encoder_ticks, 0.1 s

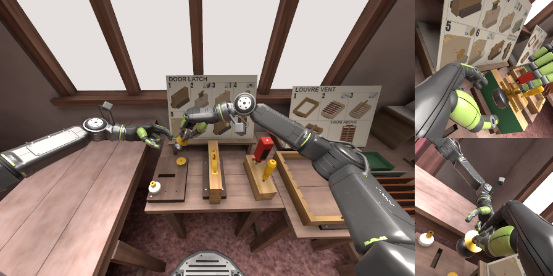R joints 72 26 -65 91 115 -49 -42, 467 79 261, -3 53 -84, 0 85 53, 0, tips 19 40 124, 16 57 125, 7 45 63, -10 43 56, -22 41 51. L joints 74 62 -84 89 150 -50 8, 483 168 218, -42 -85 -31, -91 36 23, 58, tips 15 -10 124, 24 -83 125, 7 -84 126, -10 -40 66, -21 -39 59. Torso joints 419. Base. Head 0 43. Camera 106 1 593, 72 0 -69, 0 -100 0
2862,2348,1313,3081,3360,1487,1567,0,19,40,124,16,57,125,7,45,63,-10,43,56,-22,41,51,2887,2758,1097,3066,3752,1483,2141,58,15,-10,124,24,-83,125,7,-84,126,-10,-40,66,-21,-39,59,419,0,0,2048,2048,2543

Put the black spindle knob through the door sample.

2858,2349,1318,3081,3369,1482,1557,0,21,60,116,20,36,116,6,45,63,-11,42,56,-21,41,51,2836,2708,1153,3013,3751,1438,2141,58,15,-10,124,24,-83,125,7,-84,126,-10,-40,66,-21,-39,59,419,0,0,2048,2049,2543
